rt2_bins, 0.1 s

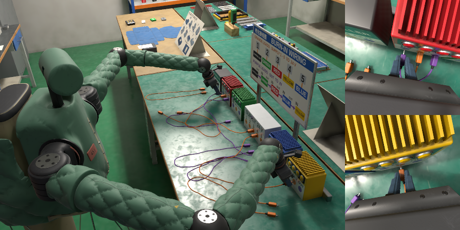R 921 -59 48, 43 10 -90, 22 -98 0, 13. L 736 744 50, 41 9 -91, 22 -98 0, 13. Camera 517 -1076 1024, -3 85 -52, 100 -1 -7

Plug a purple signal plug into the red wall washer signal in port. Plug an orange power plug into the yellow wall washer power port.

0 131 129 128 128 128 128 255 131 129 128 128 128 128 255
